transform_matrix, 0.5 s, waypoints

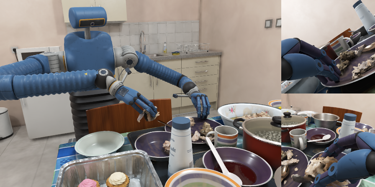R 695 189 135, 7 66 -75, 98 9 17, 56, tips 14 1 143, 23 68 143, 6 76 142, -10 36 58. L 616 467 37, 65 -22 -72, -74 1 -67, 0, tips 15 -39 143, 24 -47 143, 6 -46 142, -11 -48 137. Camera 1405 -42 423, -93 26 -27, 28 96 -5
right matrix: -0.181 0.981 0.068 0.695 0.744 0.091 0.662 0.189 0.644 0.170 -0.746 0.135; gripper: 0.056; thumb: 0.014 0.001 0.143; index: 0.023 0.068 0.143; middle: 0.006 0.076 0.142; ring: -0.010 0.036 0.058
left matrix: -0.157 -0.741 0.653 0.616 -0.974 0.008 -0.225 0.467 0.161 -0.671 -0.723 0.037; gripper: 0.000; thumb: 0.015 -0.039 0.143; index: 0.024 -0.047 0.143; middle: 0.006 -0.046 0.142; ring: -0.011 -0.048 0.137

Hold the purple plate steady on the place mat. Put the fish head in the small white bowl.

right matrix: -0.304 0.944 0.127 0.707 0.745 0.153 0.649 0.064 0.593 0.292 -0.750 0.125; gripper: 0.041; thumb: 0.014 0.008 0.145; index: 0.023 0.061 0.140; middle: 0.006 0.071 0.141
left matrix: -0.154 -0.744 0.651 0.616 -0.974 0.005 -0.225 0.468 0.164 -0.669 -0.725 0.033; thumb: 0.015 -0.046 0.142; index: 0.022 -0.041 0.140; middle: 0.006 -0.043 0.141; ring: -0.010 -0.048 0.137
